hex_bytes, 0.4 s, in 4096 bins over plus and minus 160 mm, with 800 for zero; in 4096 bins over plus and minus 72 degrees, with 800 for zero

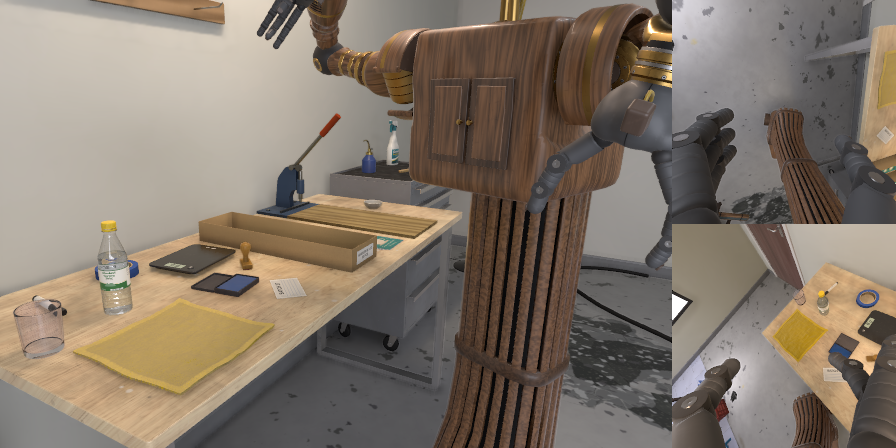R -132 -152 1128, -48 74 -47, -34 33 88, 99, tips 0 -59 145, 23 102 130, 0 57 146, -23 102 130. L 282 130 497, -20 97 13, -73 -23 65, 112, tips 0 67 145, 23 -62 147, 0 -62 147, -23 -62 147. Camera 499, 0 26 97, 100 -1 0

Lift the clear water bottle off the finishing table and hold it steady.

8EF62698993A74899C60680084F8038007EF81D8007368018007F181790C845A1B6B28676D92EF8007F37FD8008057FE8008057FE8008057FE
